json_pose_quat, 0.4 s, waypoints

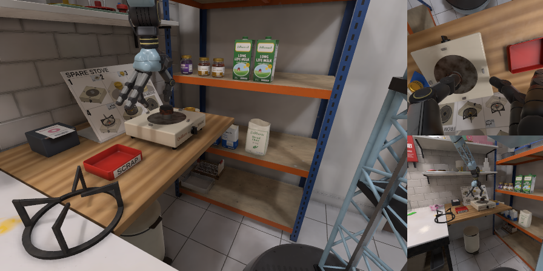R 627 -314 178, -1 -4 -100, 62 78 -4, 65, tips 0 -46 176, 30 123 158, 0 43 178, -30 124 158. Base. Camera 379 395 379, 9 -90 -43, -99 -10 1
{"arm": {"position": [0.627, -0.314, 0.178], "rotation": [0.001, 0.331, 0.944, -0.019], "gripper": 0.065, "thumb": [0.000, -0.046, 0.176], "index": [0.030, 0.123, 0.158], "middle": [0.000, 0.043, 0.178], "ring": [-0.030, 0.124, 0.158]}, "base": [0.000, 0.000, 0.000]}

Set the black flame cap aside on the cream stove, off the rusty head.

{"arm": {"position": [0.618, -0.402, 0.176], "rotation": [-0.002, 0.427, 0.904, 0.000], "index": [0.030, 0.125, 0.157], "middle": [0.000, 0.042, 0.178], "ring": [-0.030, 0.125, 0.157]}}
